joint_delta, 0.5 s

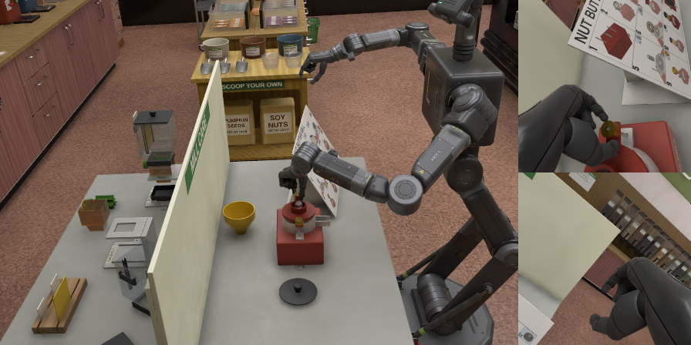R joints 98 94 -95 124 48 -36 48, 467 -385 361, 50 5 -87, 86 7 50, 22, tips 15 21 124, 15 73 125, 7 43 74, -10 40 66, -22 39 60. L joints 50 35 -43 83 76 -73 -36, 527 163 165, 0 0 -100, -41 91 0, 19, tips 15 -23 124, 15 -71 125, 7 -44 74, -10 -41 66, -21 -40 60. Torso joints 384. Base. Camera 538 1673 1133, 6 -86 -50, -100 -3 -7

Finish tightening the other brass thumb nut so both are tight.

R500500500500500500500501t500500500i500500500m500500500r500500499l500500500 L507508505512502489516494t500496500i500504500m500500500r500500500l500501500 B500500500
